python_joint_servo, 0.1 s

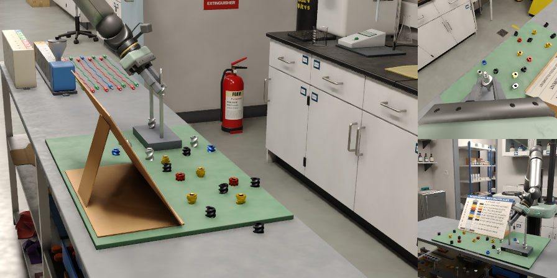R joints -26 40 -6 101 -67 37 -63, 648 96 188, 52 -44 -73, -64 -76 0, 22. Torso joints 587. Base. Camera 97 -1693 661, 35 88 -32, 93 -36 1
arm.servo_j([-0.451, 0.693, -0.101, 1.764, -1.161, 0.643, -1.103])
arm.gripper.move(0.022)
torso.move(0.587)
base.move(0.000, 0.000, 0.000)

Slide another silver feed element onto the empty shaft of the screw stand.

arm.servo_j([-0.479, 0.780, -0.139, 1.762, -1.231, 0.592, -0.986])
arm.gripper.move(0.000)
